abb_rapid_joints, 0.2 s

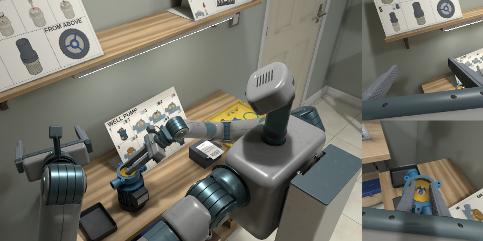R joints 52 7 -61 119 -142 78 26, 532 202 1001, 37 69 -62, 88 -48 0, 33. L joints 14 75 61 129 -82 89 20, 411 480 1396, 92 -26 -28, -28 -96 -3, 128. Torso joints 722. Base. Camera -288 668 1939, 58 -54 -61, -68 -73 -1
T_ROB_R: MoveAbsJ [52.0,7.4,-61.2,118.7,-142.4,78.2,25.7], vmax, fine, tool0;
T_ROB_R: g_MoveTo 32.6;
T_ROB_L: MoveAbsJ [13.9,75.1,61.0,129.0,-81.7,88.9,19.8], vmax, fine, tool0;
T_ROB_L: g_MoveTo 128.0;
Set_torso [721.7];
Set_base [0.0,0.0,0.0];

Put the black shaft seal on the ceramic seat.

T_ROB_R: MoveAbsJ [54.1,8.9,-58.7,121.3,-138.8,80.7,26.3], vmax, fine, tool0;
T_ROB_L: MoveAbsJ [13.9,75.1,60.9,129.0,-81.7,88.8,19.8], vmax, fine, tool0;
Set_base [0.0,-0.1,0.0];
